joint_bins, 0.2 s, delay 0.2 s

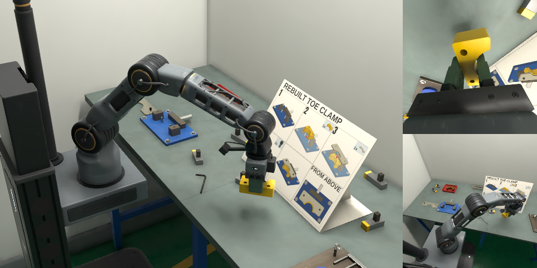R joints 55 35 76 0 68 -10, 369 -442 101, 1 -1 -100, 71 70 -1, 26. Torso joints 429. Base. Camera -365 -1397 985, 43 74 -51, 86 -50 0

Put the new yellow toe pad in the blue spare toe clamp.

115 106 162 129 117 98 0 128 128 128 128
